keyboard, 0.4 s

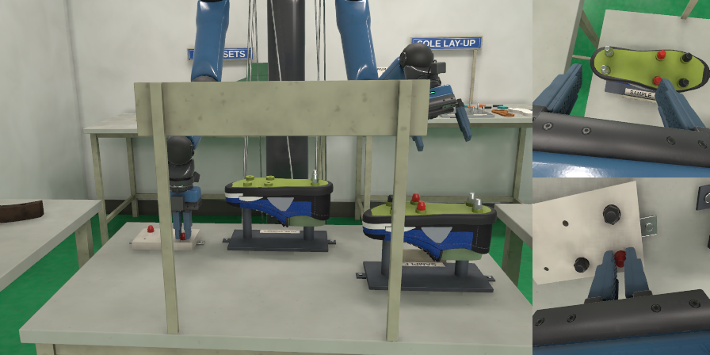R -225 485 1263, 0 100 0, 100 0 -8, 14. L 391 219 1126, 14 77 -63, -98 21 5, 94. Base. Camera 1304, 0 26 97, 100 2 0

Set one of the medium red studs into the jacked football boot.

R> d2 r28 q11 x5
